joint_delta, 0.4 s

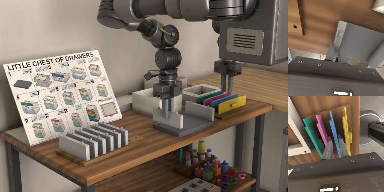R joints 90 39 -124 127 -62 -20 87, 371 -269 871, 0 0 -100, -100 6 0, 21. L joints 85 11 -119 115 -64 -16 8, 387 106 852, 0 0 -100, -5 -100 0, 13. Torso joints 800. Camera -586 1286 1361, 65 -71 -28, -74 -68 0

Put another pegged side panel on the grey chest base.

R500500500500500500500500 L496501497498504496483487
